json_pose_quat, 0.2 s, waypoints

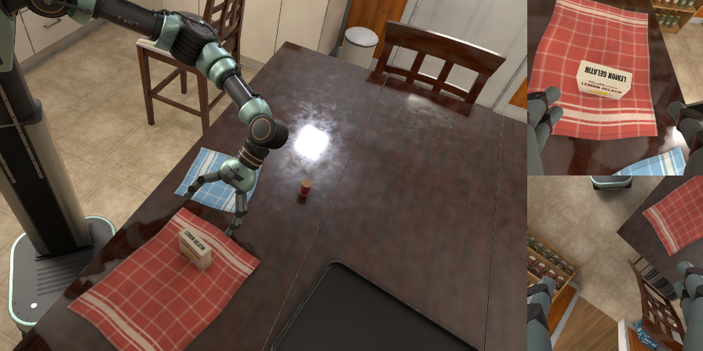R 623 11 1387, 0 0 -100, 0 100 0, 126, tips 0 -75 146, 12 74 147, -12 74 147. L 446 485 1035, 23 -62 -75, -82 -54 20, 116, tips 0 67 145, 12 -66 147, -12 -66 147. Camera 989 332 1812, -59 30 -75, 34 93 11
{"right": {"position": [0.623, 0.011, 1.387], "rotation": [0.001, 0.000, -1.000, 0.001], "gripper": 0.126, "thumb": [0.000, -0.075, 0.146], "index": [0.012, 0.074, 0.147], "middle": [-0.012, 0.074, 0.147]}, "left": {"position": [0.446, 0.485, 1.035], "rotation": [0.244, 0.840, -0.411, 0.254], "gripper": 0.116, "thumb": [0.000, 0.067, 0.145], "index": [0.012, -0.066, 0.147], "middle": [-0.012, -0.066, 0.147]}}

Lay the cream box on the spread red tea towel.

{"left": {"position": [0.454, 0.497, 1.031], "rotation": [0.245, 0.770, -0.458, 0.371], "thumb": [0.000, 0.068, 0.146], "index": [0.012, -0.066, 0.146], "middle": [-0.012, -0.066, 0.146]}}
